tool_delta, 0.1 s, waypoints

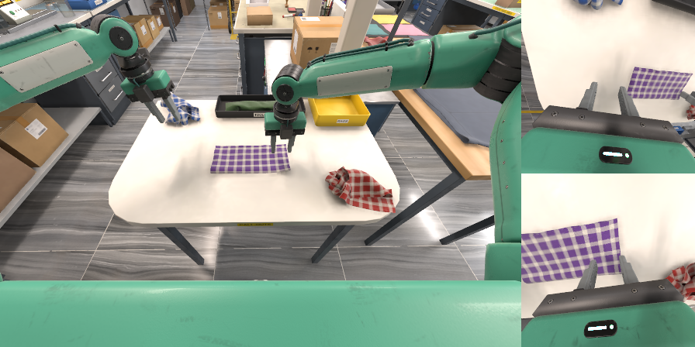R 67 435 439, 0 100 0, 100 0 6, 42. L -275 348 483, 17 99 1, 99 -17 0, 41. Base. Head 0 52. Camera 489, 0 79 61, 100 0 0

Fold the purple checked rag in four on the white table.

R499500501500500501503 L500501501499500500500 B500500500 E496499
